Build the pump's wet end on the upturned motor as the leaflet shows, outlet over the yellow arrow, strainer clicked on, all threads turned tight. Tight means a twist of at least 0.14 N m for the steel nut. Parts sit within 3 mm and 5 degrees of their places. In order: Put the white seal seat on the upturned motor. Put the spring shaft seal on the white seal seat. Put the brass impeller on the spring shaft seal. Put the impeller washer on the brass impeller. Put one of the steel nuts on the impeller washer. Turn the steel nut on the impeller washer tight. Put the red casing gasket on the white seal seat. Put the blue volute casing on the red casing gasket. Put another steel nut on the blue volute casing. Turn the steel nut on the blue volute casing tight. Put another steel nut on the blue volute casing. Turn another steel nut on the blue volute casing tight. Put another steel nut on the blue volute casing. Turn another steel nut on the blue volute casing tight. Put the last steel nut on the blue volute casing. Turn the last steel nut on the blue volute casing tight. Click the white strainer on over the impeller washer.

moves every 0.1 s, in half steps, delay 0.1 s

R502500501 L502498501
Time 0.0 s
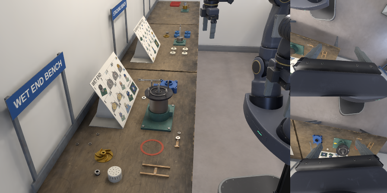C531 R572607569500600500509500400110e649563567 L596614422500600500509500400110e672568433

B504500497
B515498489
B529496477
B542494467
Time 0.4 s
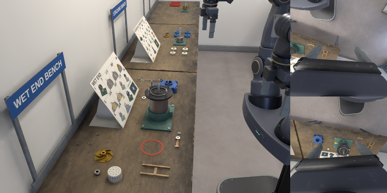C531 R571607571499600500507500400110e647563567 L591614423499600500507500400110e669568433

R493502502 L493502502 B553493460
B560492454
B561491452
B559491453
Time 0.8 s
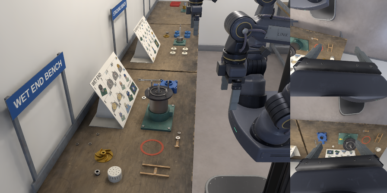C531 R555607584500600500495500400110e633563570 L557614435500600500495500400110e639568435

B554492458
B545494466
B531496476
B517498487
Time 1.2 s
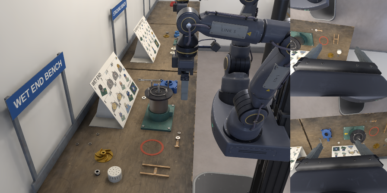C531 R542607598500600500483500401110e618563576 L528614450500600500484500401110e608568441

hold
hold
hold
hold
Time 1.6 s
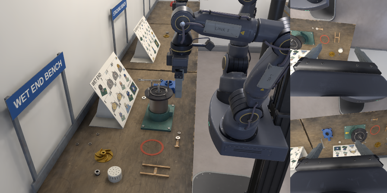C531 R542607599500600500482500402110e616563577 L526614451500600500482500402110e602568442

hold
hold
hold
hold
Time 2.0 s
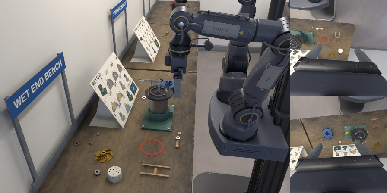C531 R542607600500600500482500402110e615563577 L525614451500600500482500402110e602568442

Re509504530
Re514508558
Re514512568
Re509512559
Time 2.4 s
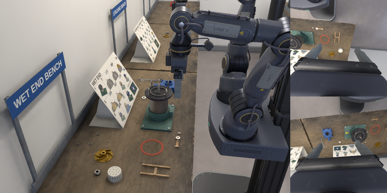C531 R542607600500600500482500402110e617564583 L525614451500600500482500402110e602568442

Re503512549
Re500510534
hold
Re499506517
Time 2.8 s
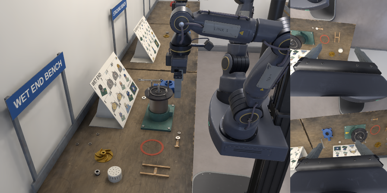C531 R542607600500600500482500402110e618566593 L525614451500600500482500402110e602568442

hold
hold
Re500502510
hold
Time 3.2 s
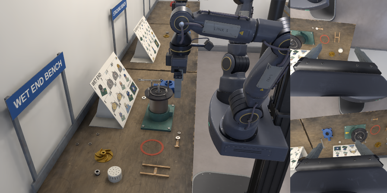C531 R542607600500600500482500402110e618567595 L525614451500600500482500402110e602568442

hold
hold
hold
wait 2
Re498502509
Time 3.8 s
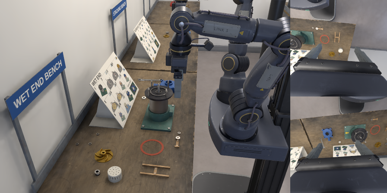C531 R542607600500600500482500402110e618567596 L525614451500600500482500402110e602568442

R501500498500500500460
R494514501500500500460
R485536503500500500460
R472564508
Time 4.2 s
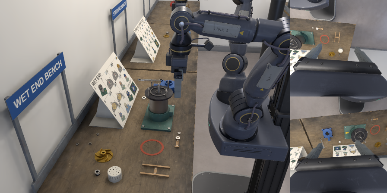C531 R541608600500600500482500402110e617567598 L525614451500600500482500402110e602568442

R462584508500500500460
R456598510500498500462e461504512
R451608512
R451608509
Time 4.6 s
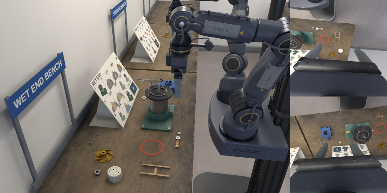C531 R534625602501600500482500402065e611568600 L525614451500600500482500402110e602568442

R451610512
R451606512
R450606511
R450608511
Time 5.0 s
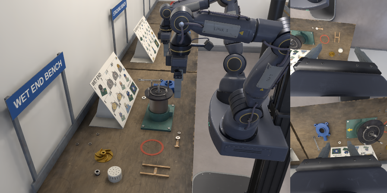C531 R523648604501600500483500401056e598571604 L525614451500600500482500402110e602568442

R450606511
R451608512500498503500
R451606512
R450608511e422556526
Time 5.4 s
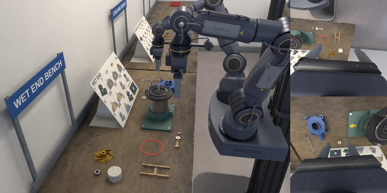C531 R512671606501600500483500401056e582578609 L525614451500600500482500402110e602568442

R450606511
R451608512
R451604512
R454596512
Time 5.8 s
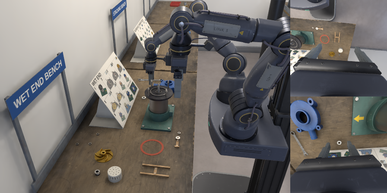C531 R502694608501600500484500401056e565591613 L525614451500600500482500402110e602568442

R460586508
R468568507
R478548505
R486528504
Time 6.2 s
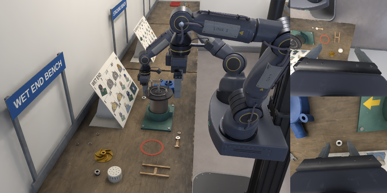C531 R493713610501600500484500401056e553604614 L525614451500600500482500402110e602568442

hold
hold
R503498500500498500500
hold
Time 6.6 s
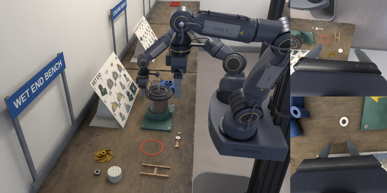C531 R491717611500600500484500401056e551607614 L525614451500600500482500402110e602568442

R507498498500500500500
R523498488500506500500
R542498477500510500500
R558496470499512502500
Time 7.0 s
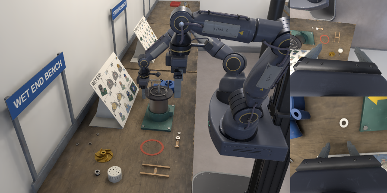C531 R493717610500600500483500401056e552606614 L525614451500600500482500402110e602568442

R562496468499512502500e524466496
R553498474500510500500e519474495
R537500481500506500500e509484495
R519500490500504500500e504492495
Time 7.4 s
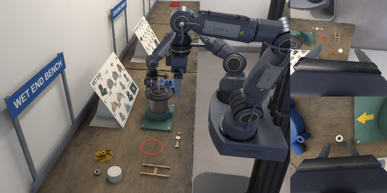C531 R504716604500600500475500403056e556599613 L525614451500600500482500402110e602568442

R508498496
hold
hold
hold
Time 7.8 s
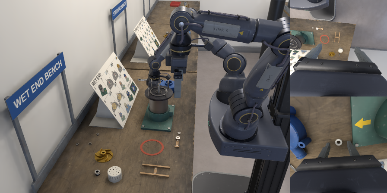C531 R507716602500600500473500404056e557598612 L525614451500600500482500402110e602568442

R500498500500500500488
R500502500
R501506498
R503510500
R502510501
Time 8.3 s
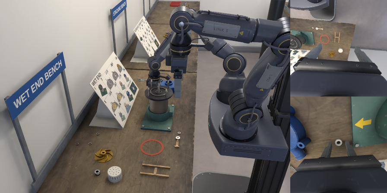C531 R507717602500600500473500404044e556599612 L525614451500600500482500402110e602568442

R502512501
R502510501
R500510500
R500508500
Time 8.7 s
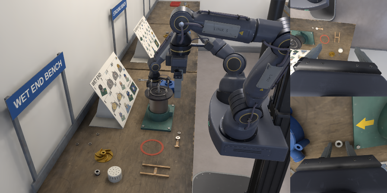C531 R507720603500600500473500404044e555600612 L525614451500600500482500402110e602568442

R501506498
R501504498
R503504500
R502504501
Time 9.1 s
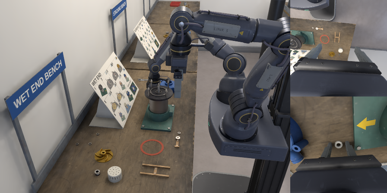C531 R507721602500600500473500404044e554601612 L525614451500600500482500402110e602568442

R502506501
R502498501
hold
hold
hold
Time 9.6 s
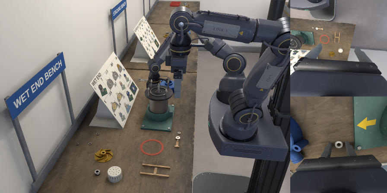C531 R507721603500600500473500404044e554601612 L525614451500600500482500402110e602568442

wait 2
R501496498
R501494498501500498478
hold
R501498498500500500500
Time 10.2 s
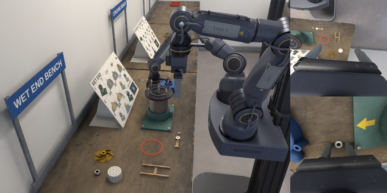C531 R507721602500600500473501404043e554601612 L525614451500600500482500402110e602568442

R503500500
hold
hold
R502494501
R502474501
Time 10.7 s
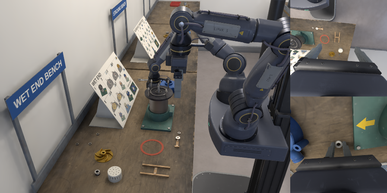C531 R507721602500600500473500404025e554601612 L525614451500600500482500402110e602568442

R501448498
R501420496
R502398491
R503386487
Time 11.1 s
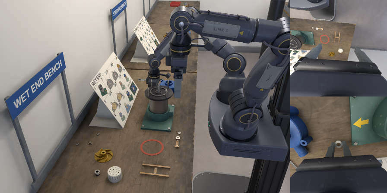C531 R507711602500600500473500404025e559595611 L525614451500600500482500402110e602568442

R504382483
R503382477
R504386467
R507394457
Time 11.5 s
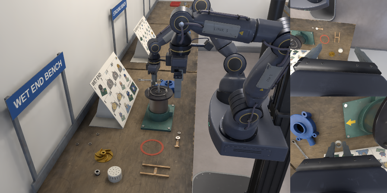C531 R507687599500600500473500404025e571583608 L525614451500600500482500402110e602568442

R507398444
R509410430
R511426418
R511452408e504490480
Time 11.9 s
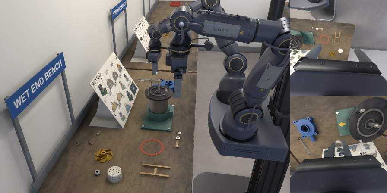C531 R508666587500600500473500404025e579576602 L525614451500600500482500402110e602568442

R512476404
R513500409
R512514419
R511520439
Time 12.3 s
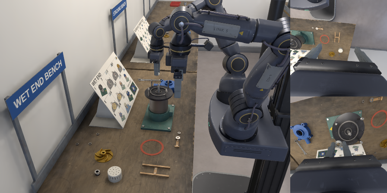C531 R510660568500600500473501404025e578574597 L525614451500600500482500402110e602568442

R507516459
R504510480
R502502494
hold
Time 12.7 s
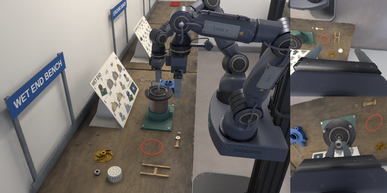C531 R512663558500600500473501404025e575575594 L525614451500600500482500402110e602568442

hold
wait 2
R504498501
hold
hold
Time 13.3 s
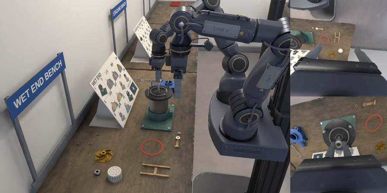C531 R512663558500600500473500404025e575575594 L525614451500600500482500402110e602568442

R502498501
hold
R502500501
R501508498
R501518498
R501522498
R501522498
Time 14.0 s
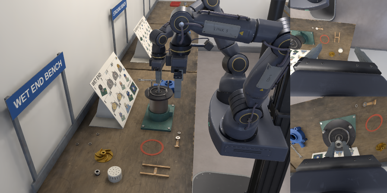C531 R512665558500600500473500404025e574575594 L525614451500600500482500402110e602568442

R503524500
R502528501
R502534501
R503538500
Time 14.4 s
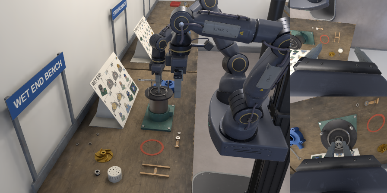C531 R512670558500600500473500404025e572576594 L525614451500600500482500402110e602568442

R503538500
R503532500499500502513
R502520501
hold
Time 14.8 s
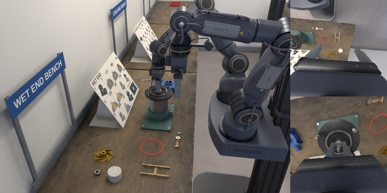C531 R512678558500600500473500404025e568578593 L525614451500600500482500402110e602568442

hold
R503498500
hold
hold
R503474500 L486520501500500500460
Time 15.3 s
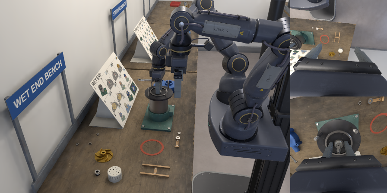C531 R512679558500600500473500404038e568579593 L525614451500600500482500402110e602568442

R502450501 L465544502500500500460
R500438500 L445570504500500500460
R502436501500500500538 L431586505
R504436508500494500500 L422594506
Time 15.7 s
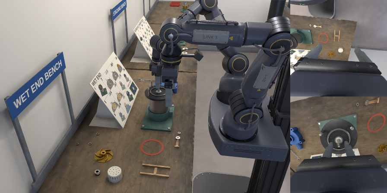C531 R512670558500600500473500404038e572576594 L516625452501600500482500402106e595568442

R506436518500486500500 L420598506500500503460
R511452537501476498500 L420600506500500503471
R517472555501470498500 L418598505
R522500577500462500500 L420594506
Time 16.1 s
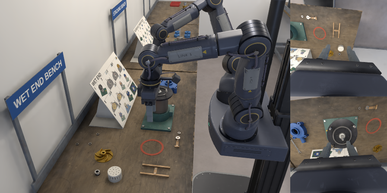C531 R513658563500600500486500401058e578574596 L499646453500600500482500402055e577569442

R526520597500452500500 L420598506499502502500
R530540608500446500500 L418600505
R529552607500444500500 L418596505
R527558603500444500500 L420594506
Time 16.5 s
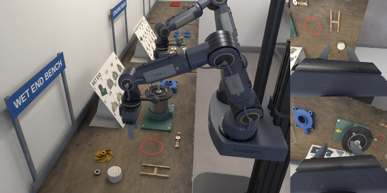C531 R518664583500600500520500402076e586573602 L482667454501600500481500402055e555577443

R529564604500442500500e509516539 L418598505
R528566598500444500500e505520541 L417598504
R528568598502444501500 L418598505
R526570594502444501500 L418596505
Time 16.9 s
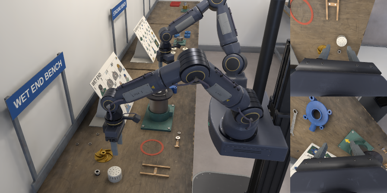C531 R523678605500600499558499418076e589576610 L464688455501600500481500402055e535591445

R525572596502444501500 L419594504
R523572592500446500500 L427586504
R524568584500448500500 L435576503
R521562572502454501500 L449558502
